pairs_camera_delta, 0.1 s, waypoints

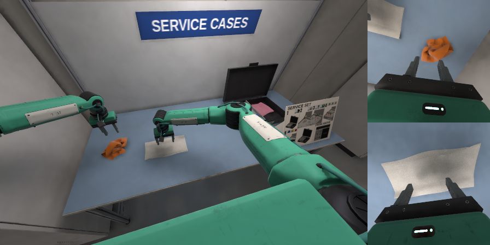R -117 123 796, 1 70 72, -97 17 -15, 86. L -402 51 685, 0 70 72, -94 25 -24, 48. Base. Head -14 46. Camera 722, 0 -69 -72

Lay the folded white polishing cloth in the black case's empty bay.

R: position x=-7 y=+15 z=+6 rotation rx=+0.0 ry=-1.0 rz=-1.2 | L: position x=-1 y=+0 z=+0 | base forward=+0 left=+1 turn_left=+0.0
